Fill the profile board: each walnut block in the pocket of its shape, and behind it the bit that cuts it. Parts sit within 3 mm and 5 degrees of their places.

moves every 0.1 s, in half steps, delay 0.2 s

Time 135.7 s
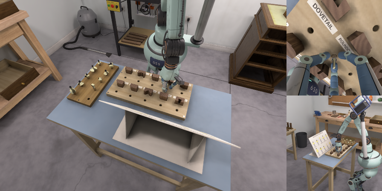C552 R533647378501600500400501497024t500480647i517510647m482510647e528512426

R500494500
R500484500
R500470500
R500458500
R500448500
R498444500t500498500i502501500m499501500
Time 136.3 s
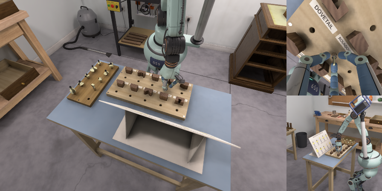C552 R533643378501600500400501497024t500480647i518510647m482510647e528509431

R484450499
R465462500i501501500
R445480499
R425494498
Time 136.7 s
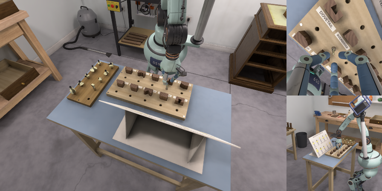C552 R531632378501600499400501497027t500478647i519511647m482511647e527506439

R403500498
R389500500
R385500499
R381502499
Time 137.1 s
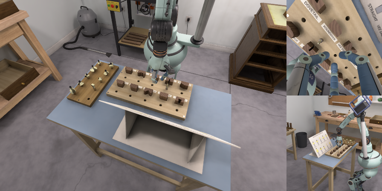C552 R513630377502600500400502497028t500478647i519511647m481511647e523506438

R381502499501500504500
R383500499
R385500499
R383502499
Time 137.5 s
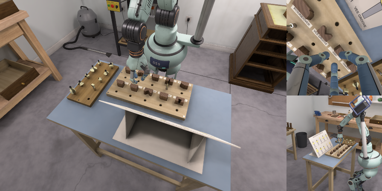C552 R487630377502600500400502497028t500478647i519511647m481511647e515510434

R381502497
R381500499
R381500499
R389504498
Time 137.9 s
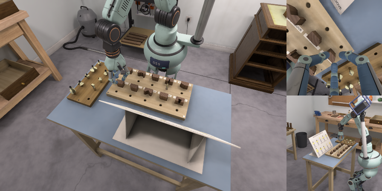C552 R462630376501600500400501497028t500478647i519511647m481511647e503516429

R401516498
R419526499
R443526499
R464520500499500504500
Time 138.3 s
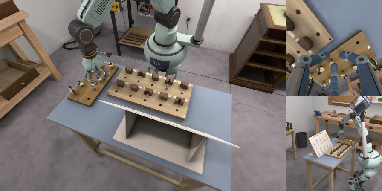C552 R439632375501600500400501497028t500478647i519511647m481511647e491524425

R482510499
R496504499
hold
hold
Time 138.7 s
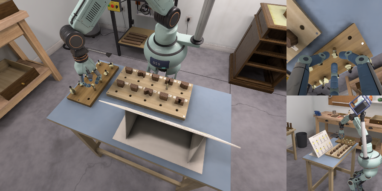C552 R432636375500600500400500497028t500478647i519511647m481511647e488527423

hold
hold
R500508500
R500516500
R500524500
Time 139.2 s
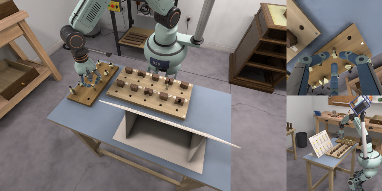C552 R432636375500600500400500497028t500478647i519511647m481511647e488528423

R500528498
R502532498
R500530500
R500524500
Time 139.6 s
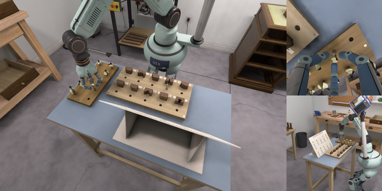C552 R432642375500600500400500497028t500478647i519511647m481511647e486530422

R500520502t500505500i495497500m505497500
R500512500
R500506500t500505500
R500502500t500506500i495497500m505497500
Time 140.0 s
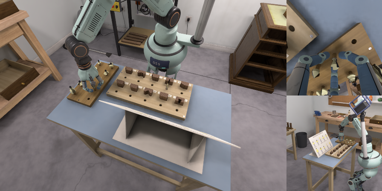C552 R432647375500600500400500497021t500481647i516509647m484509647e485532420

Rt500505500i495497500m505497500
Rt500505500i495497500m505497500
Rt500506500i495497500m505497500
Rt500502499i497498498m503498498
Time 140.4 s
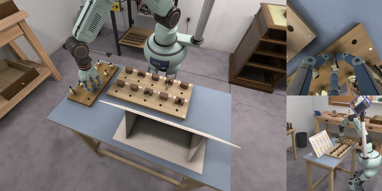C552 R432647375500600500400500497011t500487647i512507647m488507648e485532420

Rt500505497i493496495m508495495
Rt500508495i489493492m512493492
Ri489494494m511494494
Ri490495495
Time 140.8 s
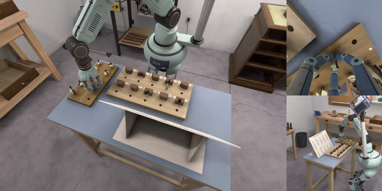C552 R432647375500600500400500497008t500488647i511506647m490506647e485532420

hold
Rm510494494
hold
hold
R500494500
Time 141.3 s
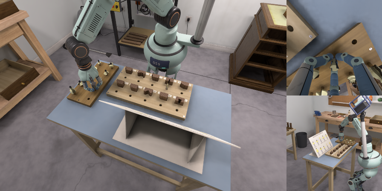C552 R432647375500600500400500497008t500488647i510506647m490506647e485532420

R500490500
R500482500
R500478500
R500474500
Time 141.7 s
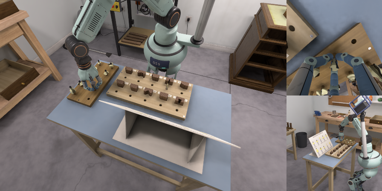C552 R432645375500600500400500497008t500488647i510506647m490506647e486531421

R502472498
R515480494
R532494489
R553500484
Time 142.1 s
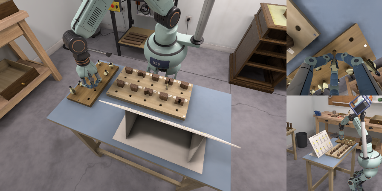C552 R433639374500600500400500497008t500488647i510506647m490506647e488528422

R573500478
R594500471
R609500467
R615500466500500498500
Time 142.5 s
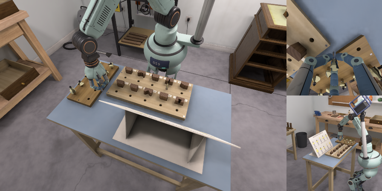C552 R449640370499600500400499497008t500488647i510506647m490506647e495524421

R615500466
R615500466
R615500464
R615500464
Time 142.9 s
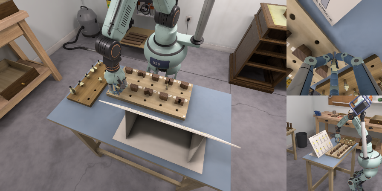C552 R474640363499600500400499497008t500488647i510506647m490506647e507520420

R613500466
R613500464
R613500464
R613500466
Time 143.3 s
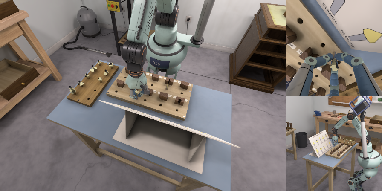C552 R499640356499600500400499497008t500488647i510506647m490506647e516519418

R613500466
R613500466
R611500466498498498500
R596500471
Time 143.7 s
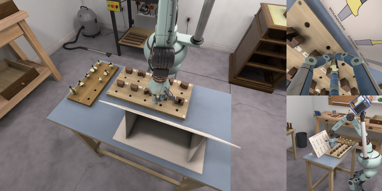C552 R524640349499600500400499497008t500488647i510506647m490506647e525520414

R575500476
R556502483
R536500490
R517500495
